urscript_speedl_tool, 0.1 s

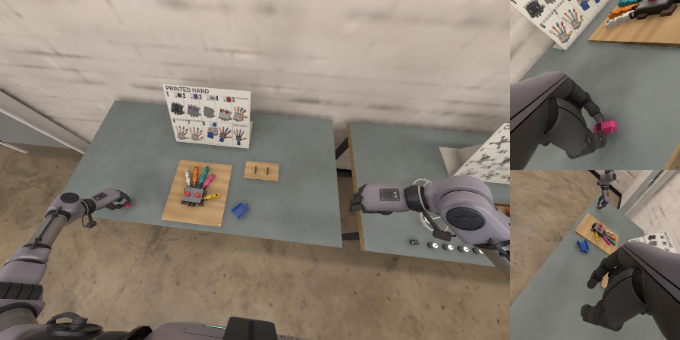R 331 545 96, 0 100 0, -98 0 20, 13, tips 15 27 124, 22 67 126, 5 44 74, -11 40 66, -27 38 59. L -622 812 175, -1 100 0, -50 0 -87, 4, tips 14 -32 124, 21 -58 126, 5 -44 69, -11 -40 62, -27 -38 56. Base. Camera 843, 0 92 39, 100 0 0

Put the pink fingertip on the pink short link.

speedl(in_tool([0.000, 0.000, 0.000, 0.00, 0.00, 0.00]), a=5) # right
rq_move(221) # right
set_thumb([0.000, 0.000, 0.000]) # right
set_index([0.000, 0.000, 0.000]) # right
set_middle([0.000, 0.000, 0.000]) # right
set_ring([0.000, 0.000, 0.000]) # right
set_little([0.000, 0.000, 0.000]) # right
speedl(in_tool([0.068, -0.087, -0.123, -0.05, -0.04, 0.33]), a=5) # left
rq_move(255) # left
set_thumb([0.000, 0.000, 0.000]) # left
set_index([0.000, 0.000, 0.000]) # left
set_middle([0.000, -0.001, -0.018]) # left
set_ring([0.000, -0.005, -0.012]) # left
set_little([0.000, 0.000, -0.010]) # left
set_base([0.000, 0.000, 0.00])
